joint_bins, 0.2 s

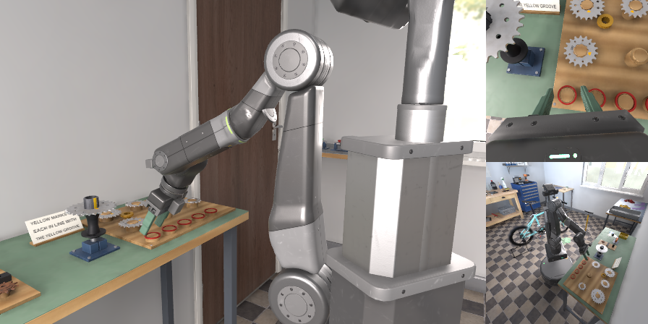R joints -40 10 106 6 33 -10, 435 244 40, 37 37 -85, 71 -70 0, 53. Torso joints 254. Base. Camera -481 353 381, 91 -37 -19, -37 -93 0

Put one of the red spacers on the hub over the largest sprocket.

128 131 131 129 122 127 123 128 128 128 128
